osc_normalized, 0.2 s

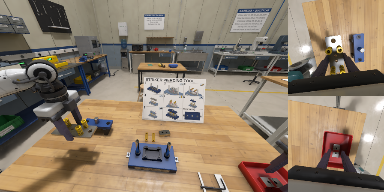R 362 -466 54, 0 0 -100, -100 -2 0, 44. L 406 334 159, 0 0 -100, 100 2 0, 58. Base. Camera 160 10 499, 86 9 -51, 11 -99 0

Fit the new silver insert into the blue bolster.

[0.041, 0.088, 0.206, 0.000, -0.003, 0.013, 0.32, 0.000, 0.000, 0.000, 0.000, 0.000, 0.000, 0.26, 0.000, 0.000, 0.000]
